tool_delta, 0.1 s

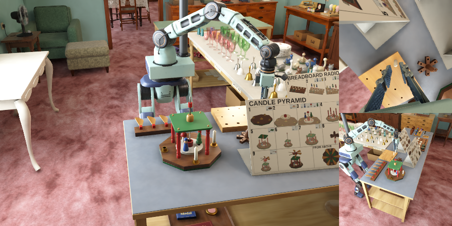R 448 682 1401, 0 100 1, -18 0 -98, 28. Base. Camera 794, -1 45 89, 100 2 0

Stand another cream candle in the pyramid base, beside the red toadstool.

R500501524499500500500 B500500500
